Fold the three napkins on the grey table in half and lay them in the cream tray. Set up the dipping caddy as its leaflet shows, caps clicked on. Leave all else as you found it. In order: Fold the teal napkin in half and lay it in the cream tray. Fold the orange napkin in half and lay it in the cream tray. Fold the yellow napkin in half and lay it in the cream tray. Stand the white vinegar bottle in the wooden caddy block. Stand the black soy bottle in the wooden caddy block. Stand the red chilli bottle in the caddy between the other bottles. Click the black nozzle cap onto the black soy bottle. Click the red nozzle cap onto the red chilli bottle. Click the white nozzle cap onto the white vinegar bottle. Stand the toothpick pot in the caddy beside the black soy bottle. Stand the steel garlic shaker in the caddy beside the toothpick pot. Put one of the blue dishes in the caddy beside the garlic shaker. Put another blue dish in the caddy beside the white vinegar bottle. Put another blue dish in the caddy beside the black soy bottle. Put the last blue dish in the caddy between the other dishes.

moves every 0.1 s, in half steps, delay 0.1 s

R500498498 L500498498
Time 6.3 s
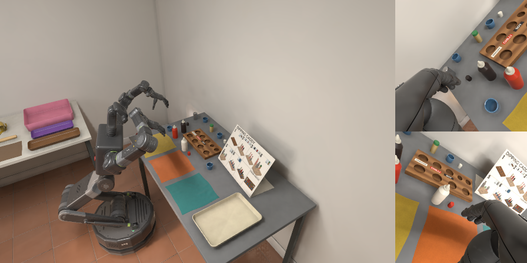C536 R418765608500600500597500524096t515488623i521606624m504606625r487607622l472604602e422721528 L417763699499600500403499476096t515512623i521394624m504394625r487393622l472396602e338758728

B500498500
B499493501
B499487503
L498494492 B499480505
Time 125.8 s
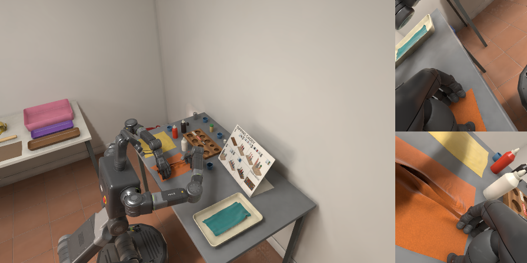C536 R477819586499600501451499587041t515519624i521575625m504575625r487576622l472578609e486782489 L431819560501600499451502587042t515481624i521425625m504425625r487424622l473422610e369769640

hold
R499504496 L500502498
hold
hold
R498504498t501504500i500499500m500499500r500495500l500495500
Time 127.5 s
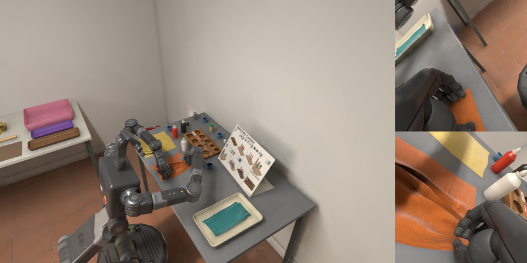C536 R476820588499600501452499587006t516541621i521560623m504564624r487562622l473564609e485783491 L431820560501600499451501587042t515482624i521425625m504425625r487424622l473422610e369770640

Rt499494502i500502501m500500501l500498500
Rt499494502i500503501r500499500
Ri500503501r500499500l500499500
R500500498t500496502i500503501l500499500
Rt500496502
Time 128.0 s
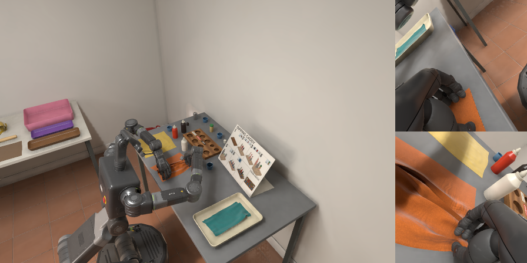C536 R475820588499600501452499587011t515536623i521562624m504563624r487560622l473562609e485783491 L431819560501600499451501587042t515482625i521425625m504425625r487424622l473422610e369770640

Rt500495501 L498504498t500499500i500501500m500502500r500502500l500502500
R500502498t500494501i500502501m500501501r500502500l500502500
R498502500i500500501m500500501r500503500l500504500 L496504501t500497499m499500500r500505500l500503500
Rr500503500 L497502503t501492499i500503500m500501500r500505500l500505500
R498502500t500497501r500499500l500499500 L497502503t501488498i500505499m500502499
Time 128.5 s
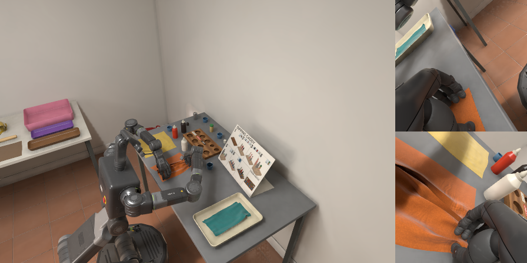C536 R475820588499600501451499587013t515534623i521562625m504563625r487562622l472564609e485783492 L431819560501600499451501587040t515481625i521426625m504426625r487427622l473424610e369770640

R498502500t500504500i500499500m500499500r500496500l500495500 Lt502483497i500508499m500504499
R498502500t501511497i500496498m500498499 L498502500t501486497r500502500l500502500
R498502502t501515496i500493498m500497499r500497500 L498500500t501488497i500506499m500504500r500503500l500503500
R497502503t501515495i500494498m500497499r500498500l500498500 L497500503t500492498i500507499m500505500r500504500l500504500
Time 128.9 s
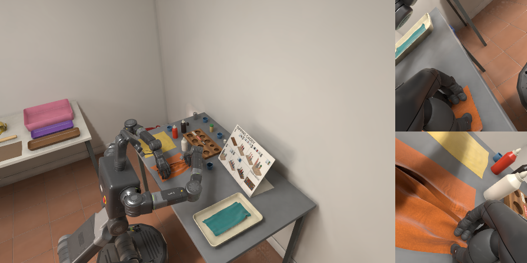C536 R475819589499600501452499587010t515535623i521560625m504561625r487559622l472561609e485783492 L431820561501600499451502587020t516466622i521432625m504429624r487431622l472429610e368770641

Rt501508497 L495500503l500504500
Ri500496499m500498500r500498500l500498500 L497498503t499511504i500497502m500500501r500501500l500501500
Rt501507498 L497498503t499511504i500496502r500502500l500502500
Lt500504501i500499500m500501500r500504500l500503500
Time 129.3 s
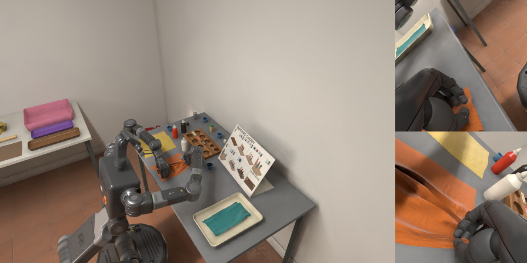C536 R475820589499600501451499587000t516543621i521557624m504558624r487557622l472559609e485783492 L430820561501600498451502587011t516461621i521437624m504433625r487434622l472433610e367770641

Ri499495499m500498500r500499500l500499500 L496500501t499504501i500500501m500504500r500501500l500501500
Rt501508497r500498500l500499500 L496500501t500498500i500503500m500502500r500503500l500503500
Ri499494498 L497500503t501492498i500506498m500502499
Rt502509497m500498499l500498500 L497502503t501485496i500510497m500503499r500503500l500503500
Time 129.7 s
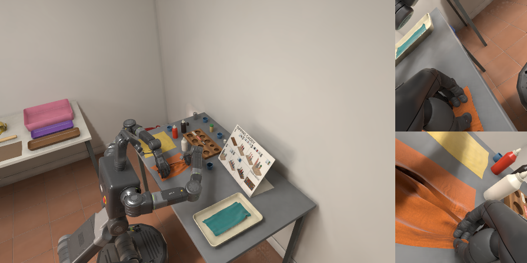C536 R475820589499600501451499587000t515543622i521557624m504557624r487555622l472557609e485783492 L430820562501600498451502587016t515466623i521435626m504435625r487438622l472436610e365770641

Ri500494498r500499500 Lt501487496
Rm500498499 L498498500t500496499i500503500
L497498503t499511504i500498502m500502501
Lt499508504i500500501m500503501r500505500l500506500
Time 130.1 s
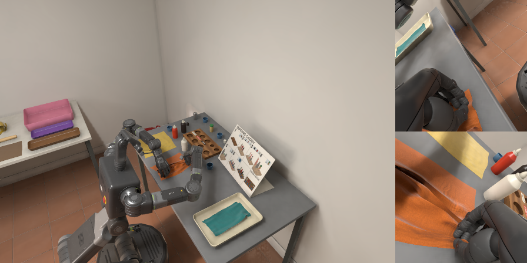C536 R475820589499600501451499587000t515543622i521557624m504557624r487554622l472556609e485783492 L429820563501600499451502587000t516455620i521442624m504437624r487440622l472438610e365771641

Lt499505503i500502501m500503501
Ri499493498 Lt500499501i500504500m500505500r500505500l500506499
Lt500497500i500505500m500505500r500506500l501507499
Lt500496500i500506500m500505500
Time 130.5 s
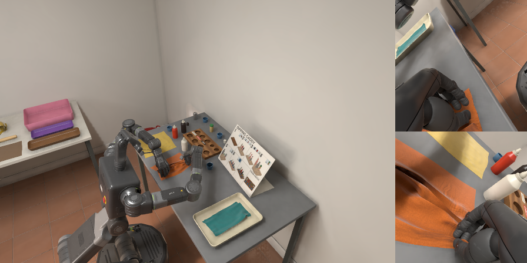C536 R475820589499600501451499587000t515543622i521557625m504557624r487554622l472555609e485783492 L429820563501600498451502587006t515462624i521442626m504441625r487445622l472444609e364771641

Rt502510496m500497499r500499500 Lt500496500i500502499m500505500r500506500l500505500
Lt500496500i500501499m500505500r500505500l500503500
Lt500496500m500505500
Lt500496500m500505500
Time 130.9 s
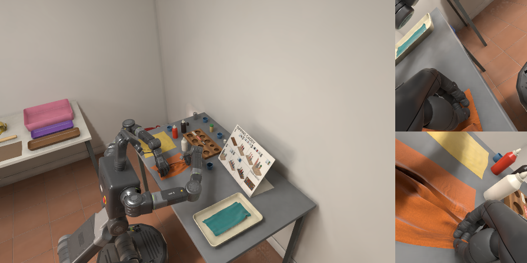C536 R475820589499600501451499587000t515543622i520556625m504556624r487553622l472555609e485783493 L429819563501600498451502587000t515458624i521443626m504448625r487452622l472450609e364771641

Lt500496500m500505500
Lt500495498i500505499m501502499
Lt501488495i500508498m501503498
Lt502483492i499511496m501505496
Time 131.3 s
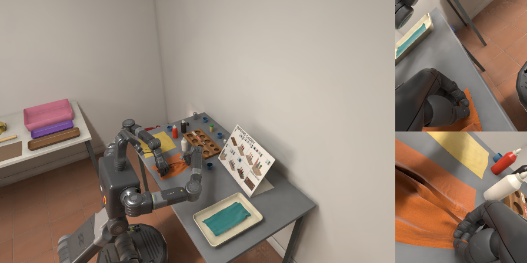C536 R475820589499600501451499587000t515543622i520556625m504556624r487553622l472555609e485783493 L429819563501600499451502587000t515455625i521444626m504451626r487453622l472451609e364771641

Lm500504497
Lt501485494m500504498
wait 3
L500496498
L500490498t502486494
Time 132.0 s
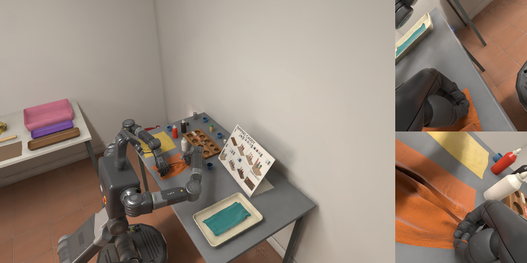C536 R475820589499600501451499587000t515543622i520556625m504556624r487553622l472555609e485783493 L429820563501600499451502587000t515453624i521445625m504452625r487453622l472451609e364771641

L502482498t502492497i500506498m500501499r500497500l500497501
L502478498t501500499i500504499m500497500r500495500l500495500
L502484498t500512501i500497500m500488502r500491500l500490500
L502492498t500507501i500502500m500495501r500495500l500495500
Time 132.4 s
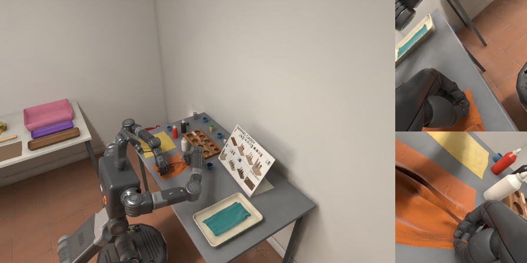C536 R475820589499600501451499587000t515543622i520556625m504556624r487553622l472555609e485783493 L429817563501600499451502587000t515454624i521444626m504450625r487450622l473447609e364770641

L504496499t500510501i500496500m500492500r500492500l500493500
L506498499t500504500i500499500m500499499r500497500l500498500
L506498499t500508500i500493500m500493500r500492500l500493500
Lt500502500i500498500m500499500r500498500l500498500
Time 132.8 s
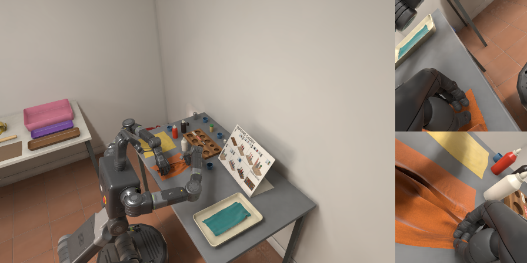C536 R475820589499600501451499587000t515543622i520556625m504556624r487553622l472555609e485783493 L430816563501600499451502587009t515465624i521442626m504441625r487441622l472439609e365769641

L504498499t500506500i500494500m500494500r500494500l500493500
L504496499t500502500i500498500m500499500r500498500l500498500
L504496499t500507500i500493500m500493500r500493500l500493500
L503496497t500502500i500499500m500498500r500498500l500499500
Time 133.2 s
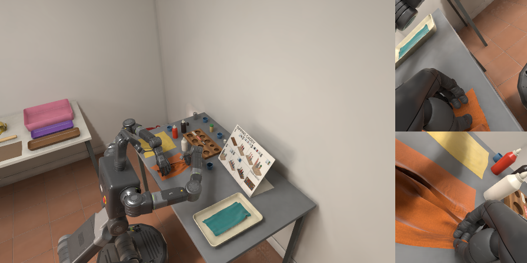C536 R475820589499600501451499587000t515543622i520556625m504556624r487553622l472555609e485783492 L431816564501600499451502587018t515470624i521436626m504436626r487436622l472434609e366769641

L503498497498500500500t500506500i500494500m500494500r500494500l500494500
L504498499t500510500i500490500m500490500r500491500l500490500
L502504500
L502508498
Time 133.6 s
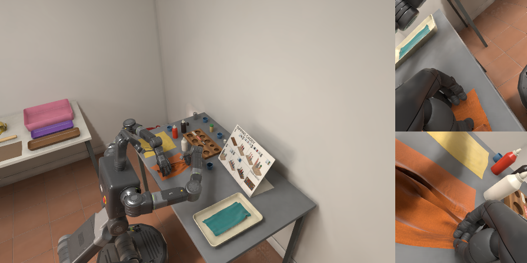C536 R475820589499600501451499587000t515543622i520556625m504556624r487553622l472555609e485783492 L432816564501600498451502587035t515478624i521428626m504428626r487428622l472425609e366770641

L500512498
L500512498
L500512498
L500510498
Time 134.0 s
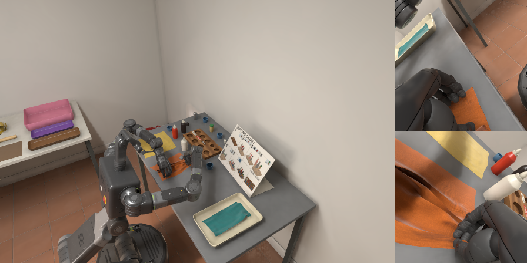C536 R475820589499600501451499587000t515543622i520556625m504556624r487553622l472555609e485783492 L432819564501600498451502587042t515482624i521424626m504424626r487425622l472422609e366771641

L500506498
hold
Rl500499500
L500502498
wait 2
Lt501496500i500502500m500501500r500505500l500505500
L501502496t501492499i500505499m500503499r500506500l500506500
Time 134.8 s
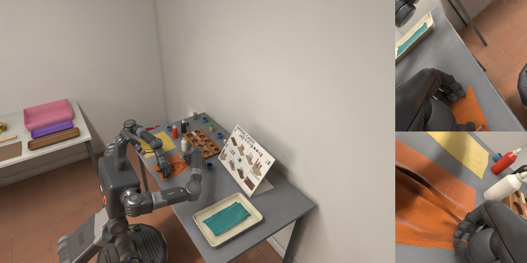C536 R475820589499600501451499587000t515543622i520556625m504556624r487553622l472555609e485783493 L432819564501600498451502587042t515482624i521425626m504424626r487426622l472423609e366771641

Lt501486498i500507499m501504499l500506500
L503502493500500498500i500506499
Lt501485497i500506499m500504499r500502500l500502500
L500500492t501491498r500503500l500503500
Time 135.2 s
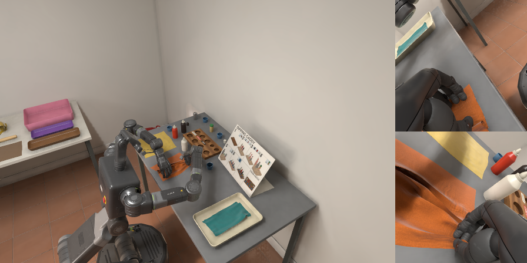C536 R475820589499600501451499587000t515543622i520556625m504556624r487553622l472554609e485783493 L432820563501600498451502587027t516472623i521432625m504428625r487431622l472429609e367771641

L501498494t501492498i500505499m500505500r500504500l500504500e502494500
L501498494t500494499i500505500m500504500r500504500l500504500
L503498495t500495499i500504500m500504500
L501500494t499511503i500496501m500500501r500499500l501499500
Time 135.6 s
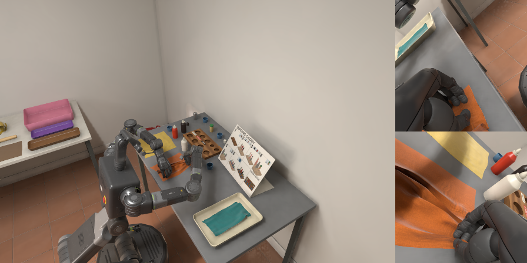C536 R475820589499600501451499587000t515543622i520556625m504556624r487553622l472554609e485783492 L433820562502600498451503587009t516461621i521438624m504434624r487435622l472433609e368770641

L501498494i500495501m500500501
L501498494l500498500
Lt499506502i500498501
Lt499505501
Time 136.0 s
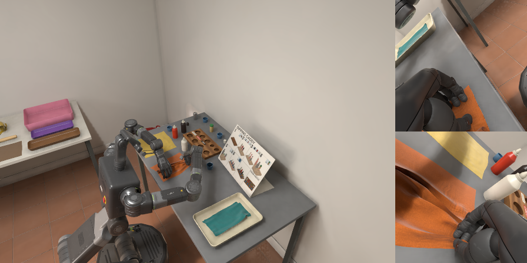C536 R475820589499600501451499587000t515543622i520556625m504556624r487553622l472554609e485783492 L433820561501600498451503587021t516470623i521434625m504434625r487434622l473431609e368770640

Lt499505501
Lt499505501
Lt499506502
L500498500
L500492500
L498488500t499511501i500497500m500496500r500495500l500496500
L498484498t499507500
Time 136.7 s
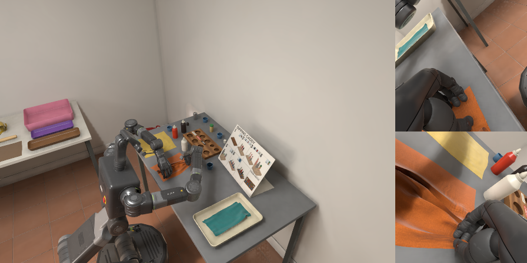C536 R475820589499600501451499587000t515543622i520556625m504556624r487553622l472555609e485783493 L433819561501600498451502587025t515474625i521433625m504434625r487434622l472431609e369770640

L500484498t500502499i500496500m500496500l500496500
L502488498t501502499i500494500m500494500r500494500l500494500
L502492498t501500499i500496500m500496500r500497500l500496500
L499496496500500502500t500504500i500494500m500494500r500494500l500494500
